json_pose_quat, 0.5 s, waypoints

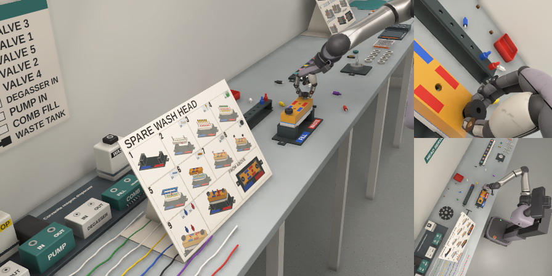R 476 -183 103, -1 0 -100, 100 -7 -1, 18, tips 12 25 104, 19 56 105, 6 56 105, -9 36 47. Base. Camera -45 1241 711, 49 -75 -45, -85 -52 -5
{"arm": {"position": [0.476, -0.183, 0.103], "rotation": [0.005, -0.730, -0.684, 0.003], "gripper": 0.018, "thumb": [0.012, 0.025, 0.104], "index": [0.019, 0.056, 0.105], "middle": [0.006, 0.056, 0.105], "ring": [-0.009, 0.036, 0.047]}, "base": [0.000, 0.000, 0.000]}

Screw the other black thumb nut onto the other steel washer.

{"arm": {"position": [0.478, -0.182, 0.102], "rotation": [0.000, -0.988, -0.152, 0.000], "gripper": 0.004, "thumb": [0.015, 0.039, 0.099], "index": [0.018, 0.047, 0.103], "middle": [0.006, 0.048, 0.102], "ring": [-0.009, 0.037, 0.047]}}
